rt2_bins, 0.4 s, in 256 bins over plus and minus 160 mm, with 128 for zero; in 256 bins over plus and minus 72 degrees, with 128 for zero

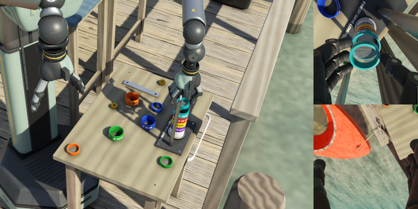R 497 -244 432, 0 0 -100, 0 100 0, 126, tips 0 -75 145, 23 74 147, 0 74 147, -23 74 147. L 586 246 194, 1 0 -100, 58 82 0, 46, tips 0 31 145, 23 -29 147, 0 -32 147, -23 -28 146. Base. Camera 1297 -751 1334, -46 55 -70, 69 72 11

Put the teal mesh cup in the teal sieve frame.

0 128 128 128 128 128 128 0 128 128 128 128 128 128 128 128 128 128 128 128 128 130 116 128 128 128 193 128 128 128 128 128 128 128 128 128 128 128 128 128 128 128
